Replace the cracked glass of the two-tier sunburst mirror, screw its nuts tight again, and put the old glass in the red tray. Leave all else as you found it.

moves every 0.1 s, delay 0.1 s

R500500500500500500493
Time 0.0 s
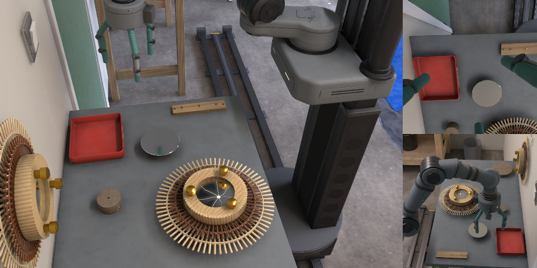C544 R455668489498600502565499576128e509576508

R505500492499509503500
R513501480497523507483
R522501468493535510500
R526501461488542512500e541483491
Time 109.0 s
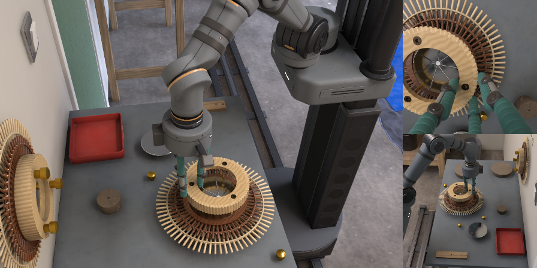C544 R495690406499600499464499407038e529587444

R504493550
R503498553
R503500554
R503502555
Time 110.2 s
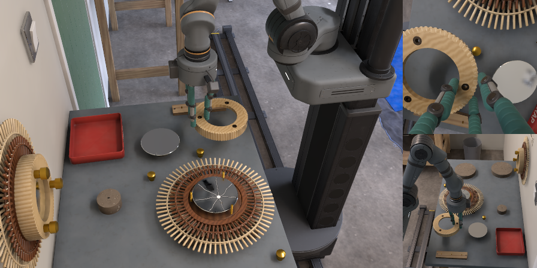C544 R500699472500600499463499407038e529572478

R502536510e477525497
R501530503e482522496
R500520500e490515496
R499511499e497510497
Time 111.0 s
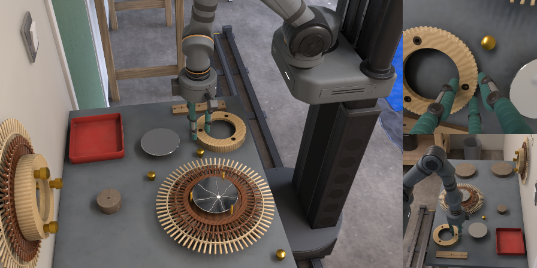C544 R500715476500600500463500407038e518585478

R500500500500500500518
hold
hold
hold
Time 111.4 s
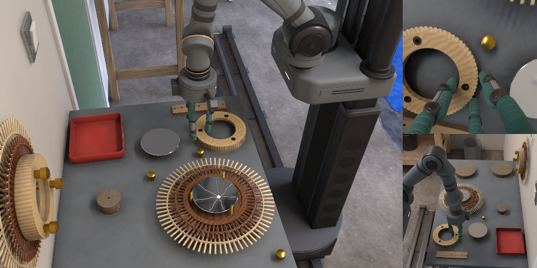C544 R500715476500600500463500407049e518585478

hold
hold
R500499500
R500491500
R500482499500500500505
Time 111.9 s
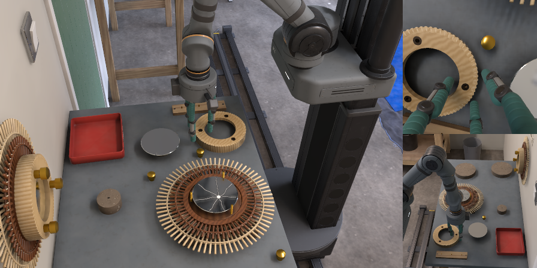C544 R500715476500600500463500407056e518585478

R501472493
R503467485500500500516
R506467471
R508472458500500500519
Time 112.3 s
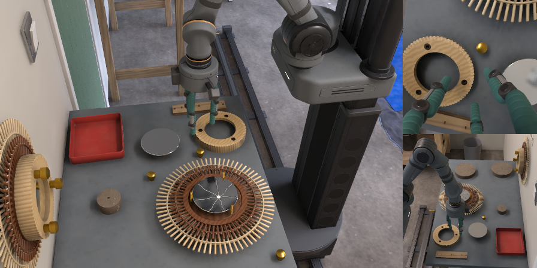C544 R501702471499600500463499407068e527577476

R509479448
R510486444500500499516
R510491443
R510495443500500500520
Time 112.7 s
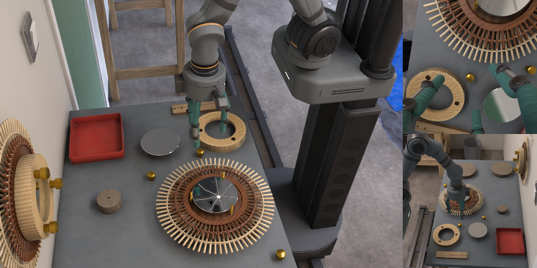C544 R504694449500600500463500407090e538574466

R510497443
R510499443499500500517
R509500446
R508502450498500500514
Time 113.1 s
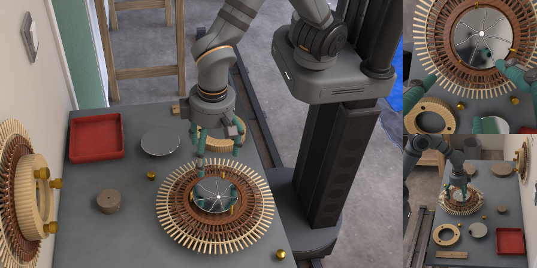C544 R508692425500600501463501407114e542578453

R507503458
R506505467
R503506482
R500505495
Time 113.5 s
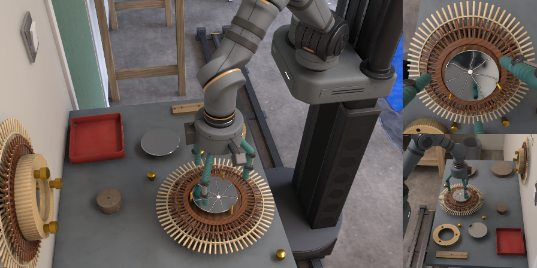C544 R511694408500600501463501407124e542584443

R499503500
R499501501
R500500500500500500500
hold
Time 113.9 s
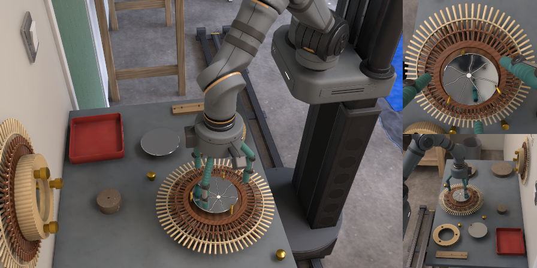C544 R511695408500600500463500407124e542584442

hold
R499511501
R499522500
R499525500
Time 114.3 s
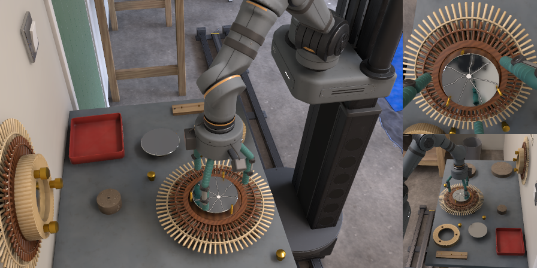C544 R511698408500600500463500407124e541585441

R499520500500499500500
R500511500
hold
hold
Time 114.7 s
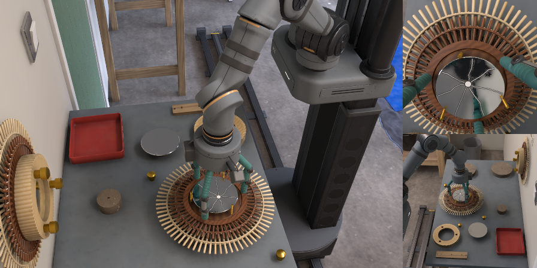C544 R511705408500600500464500407124e539590438

R500500500500500500480
hold
hold
hold
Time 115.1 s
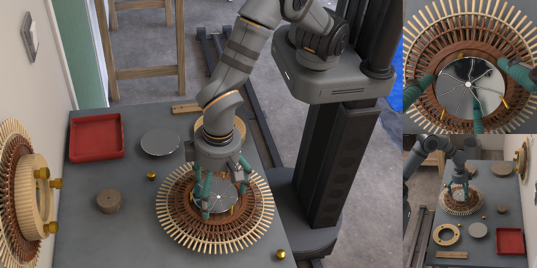C544 R511705408500600500464500407113e539590438

hold
hold
R500500500500500500493
R500500500500500500504
hold
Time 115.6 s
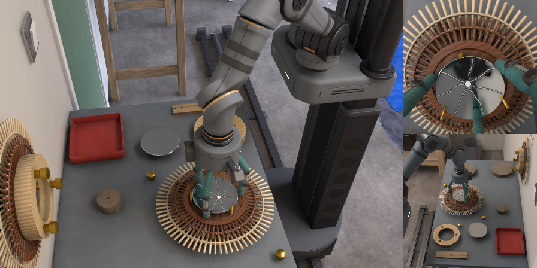C544 R511705408500600500464500407109e539590438

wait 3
R500494500
R500486500
R500475500
R500468500
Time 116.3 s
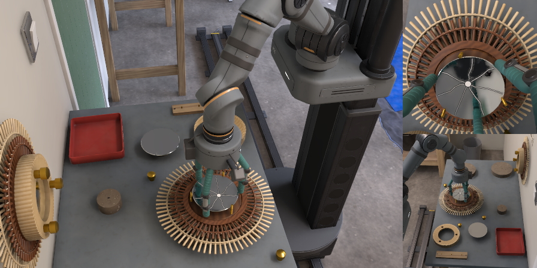C544 R511703407500600500464500407109e539588439

R500477500500500500500
hold
R500500500
hold
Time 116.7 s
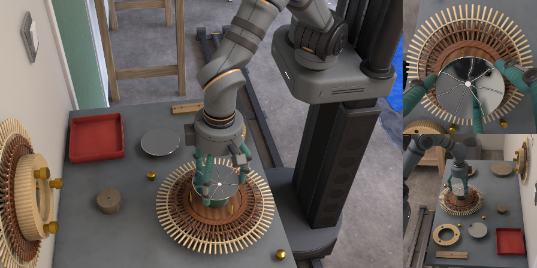C544 R511694408500600500464500407108e542584442

R498500502
R487500510500502500500
R474500519500505500500
R461500528500507500500
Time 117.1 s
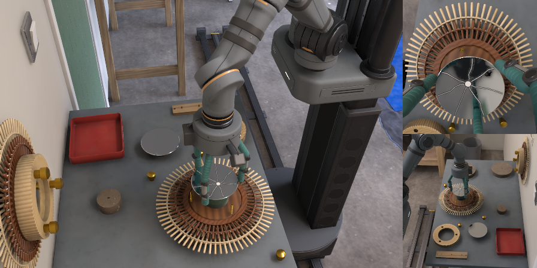C544 R509694409500600500463500407108e541584443

R454500533500508500500
R451500535500508500500
R450500535500509500500e469509519
R449500536500509500500
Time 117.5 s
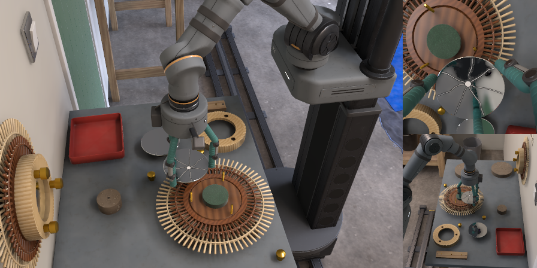C544 R490694423500600500453500412108e529585451

R451501535500508501500
R450501536500508501500
R450502536500509501500
R450504535500509501500
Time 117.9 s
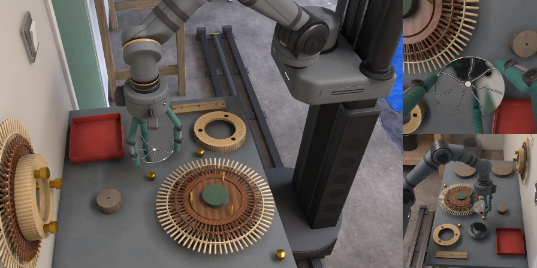C544 R469694439500600500442500419108e514590460

R450505535500508501500
R450507536500508501500
R450509536499508501500
R453513533499508501500
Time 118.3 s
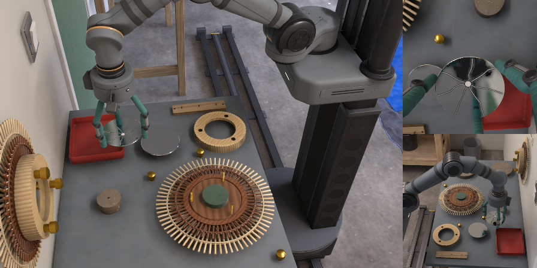C544 R447696455500600501432501427108e498598470

R457517530500508501500
R468522522500505501500
R480524513500502501500
R490518505
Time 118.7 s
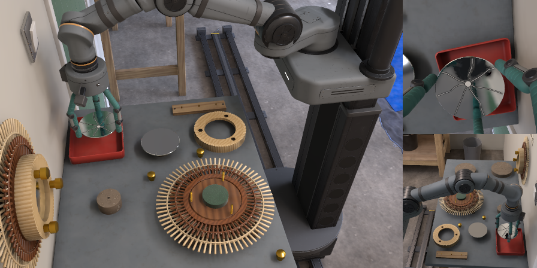C544 R430704468501600500424501435108e484612480

R497509500
hold
hold
hold
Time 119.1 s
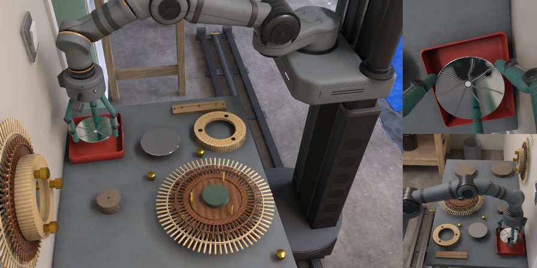C544 R427709469500600500424500435108e482616481

hold
R499507498500501500500
R498514497
R498521498
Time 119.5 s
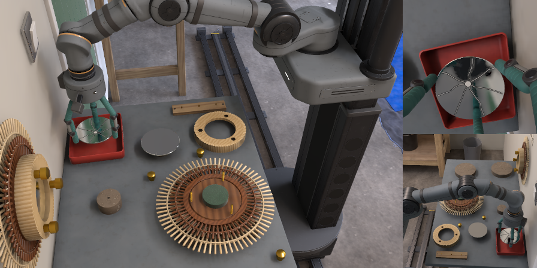C544 R427711469500600500423500436108e482617481

R499523500
R500519500
R500511500
R500505500
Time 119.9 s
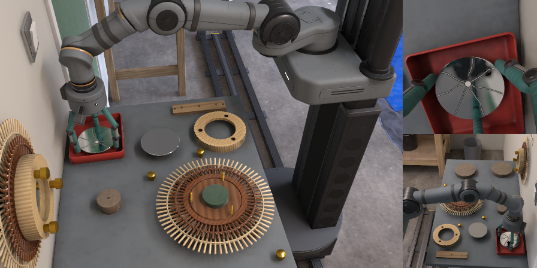C544 R427719469500600500423500436108e480623481

hold
hold
R499500500500500500510
R499500500500500500506
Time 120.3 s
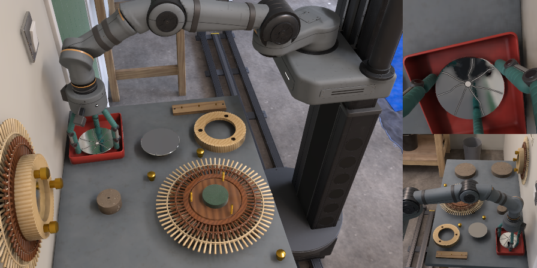C544 R427720469500600500423500436108e480624481

R500500500
hold
R500499500
R500494500
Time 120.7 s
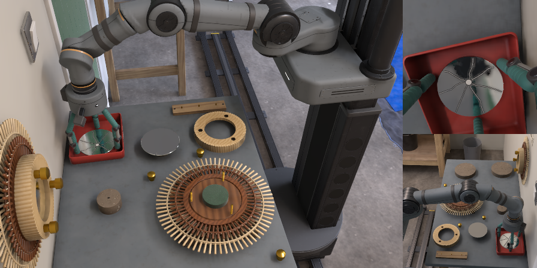C544 R427720469500600500423500436115e480624481

R500488500
R500481500
R501475500500500501503
R508471499498498506500
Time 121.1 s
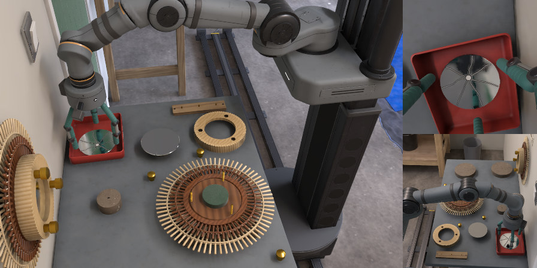C544 R427714469499600500423500436115e481621481

R516469497496496511500e537452494
R527472495496494514500e549449493
R538479494496493514500
R546487496496494513504
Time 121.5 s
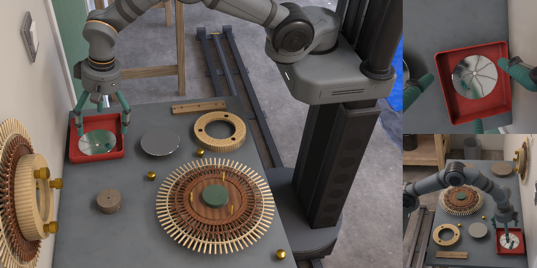C544 R435702467482598494430483431118e495602479

R552493497498494507500
R558497496501493500503
R558504495505492491500
R553510496508492484500
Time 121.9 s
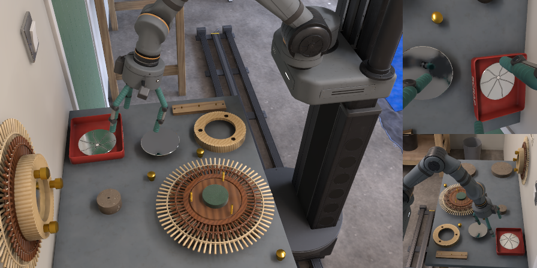C544 R458698464475596489439475425124e516586477

R540517497509494481500
R527520500509497482500
R513517501
R504510501502500496500
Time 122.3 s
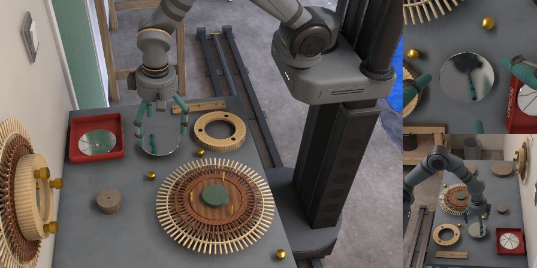C544 R473705463498600500442499419124e515588472

hold
hold
hold
R499510500
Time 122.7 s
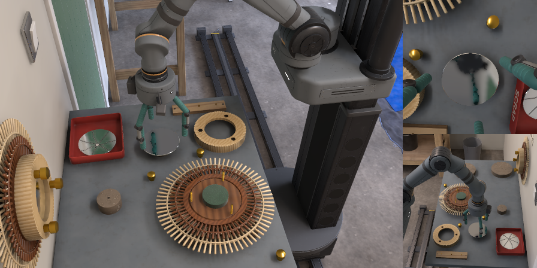C544 R474707463500600500441500419124e513590471

R499520500
R500522499
R500518499
R500510500
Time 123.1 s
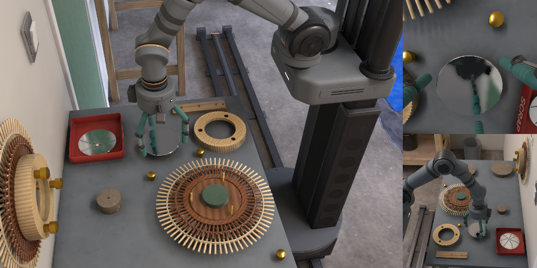C544 R473714463500600500441500419124e510594470

hold
hold
R500500500500500500480
hold
hold
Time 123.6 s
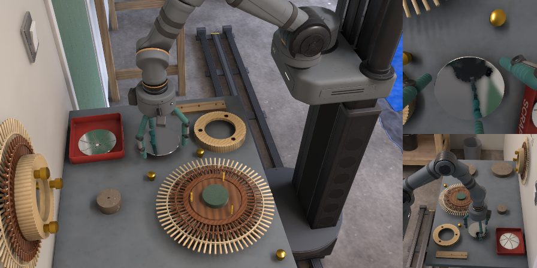C544 R473716463500600500441500419124e509595470

hold
hold
hold
hold
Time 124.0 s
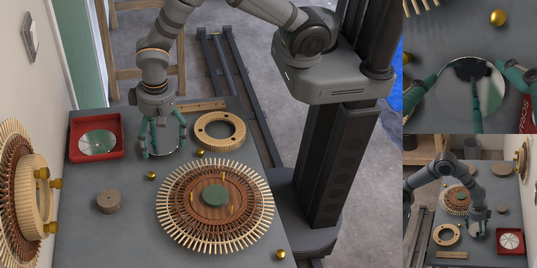C544 R473716463500600500441500419109e509595470

R500500500500500500494
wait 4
R500494500
R500487500
R500477500
R502469498
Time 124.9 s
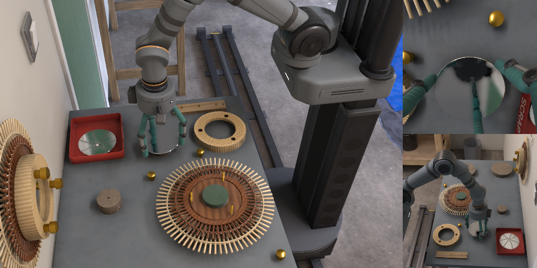C544 R473713463500600500441500419108e510593470

R509464487500497500500
R519466474500495500500
R527474462500494500500
R532484454500493499500
